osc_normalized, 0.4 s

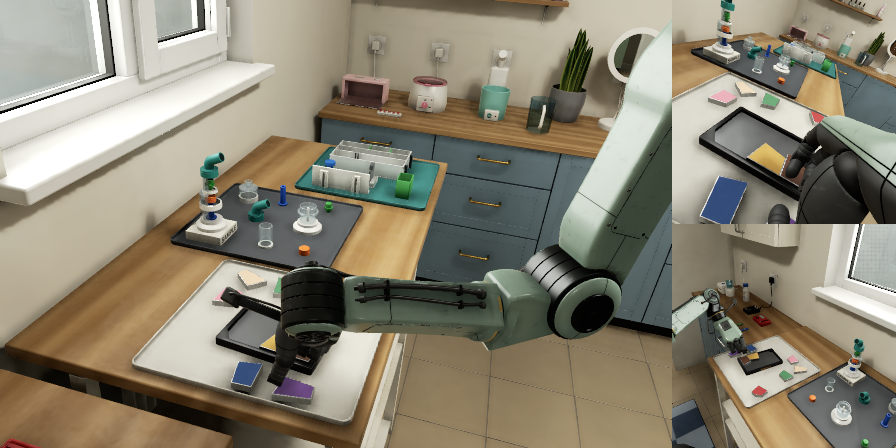R 455 261 860, 24 8 -97, 35 -94 1, 21, tips 22 28 129, 23 84 131, 8 53 89, -13 48 79. Camera 12 751 1450, 53 -71 -46, -78 -63 6

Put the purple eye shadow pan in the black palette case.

[-0.131, 0.087, -0.010, -0.023, 0.073, 0.088, 0.64, 0.000, 0.000, 0.000, 0.000, 0.000, 0.000, 0.000, 0.000, 0.000, 0.000, 0.000, 0.000]
